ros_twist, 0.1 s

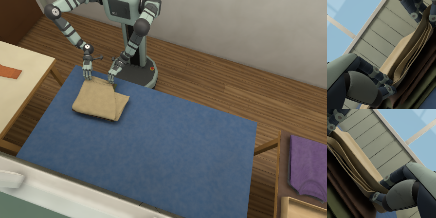R 562 -90 53, 61 14 -78, 74 25 62, 0, tips 12 32 104, 18 43 106, 3 43 107, -11 39 102. L 547 49 52, 61 -11 -78, -75 23 -62, 0, tips 15 -27 104, 18 -39 104, 3 -38 105, -10 -38 103. Base. Camera 1173 488 1175, -42 -3 -91, -24 97 7

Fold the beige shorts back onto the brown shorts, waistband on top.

right_twist: {linear: {x: -0.025, y: -0.001, z: 0.001}, angular: {x: 0.00, y: 0.00, z: 0.00}}
right_gripper: {position: 0.000}
right_thumb: {thumb_x: 0.000, thumb_y: 0.000, thumb_z: 0.000}
right_index: {index_x: 0.000, index_y: 0.000, index_z: 0.000}
right_middle: {middle_x: 0.000, middle_y: 0.000, middle_z: 0.000}
right_ring: {ring_x: 0.000, ring_y: 0.000, ring_z: 0.000}
left_twist: {linear: {x: -0.011, y: -0.002, z: -0.001}, angular: {x: 0.00, y: 0.00, z: 0.00}}
left_gripper: {position: 0.000}
left_thumb: {thumb_x: 0.000, thumb_y: 0.000, thumb_z: 0.000}
left_index: {index_x: 0.000, index_y: 0.000, index_z: 0.000}
left_middle: {middle_x: 0.000, middle_y: 0.000, middle_z: 0.000}
left_ring: {ring_x: 0.000, ring_y: 0.000, ring_z: 0.000}
cmd_vel: {linear: {x: 0.000, y: 0.000}, angular: {z: 0.00}}
